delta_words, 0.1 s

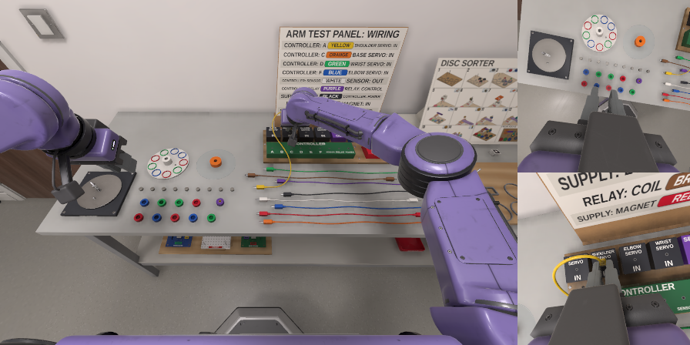R 121 517 628, 0 83 56, 100 0 -1, 11. L -291 349 296, 0 93 37, 100 0 0, 21. Head 0 52. Camera 594, 0 78 62, 100 0 0

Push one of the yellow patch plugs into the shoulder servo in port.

R near 2 tipaway 0 close 11 L right 0
